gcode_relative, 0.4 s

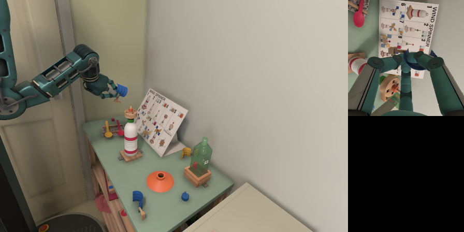R 351 203 306, 65 48 -58, 73 -18 66, 0, tips 0 -6 151, 8 4 152, -5 3 151. Base. Camera 306 -601 587, 37 82 -43, 93 -36 11

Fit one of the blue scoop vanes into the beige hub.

G91 G1 X15.0 Y-32.2 Z18.9 A8.5 B14.9 C-18.9 S17.0
M100 (thumb) 0.5 -1.0 1.0
M100 (middle) 0.0 0.0 0.9
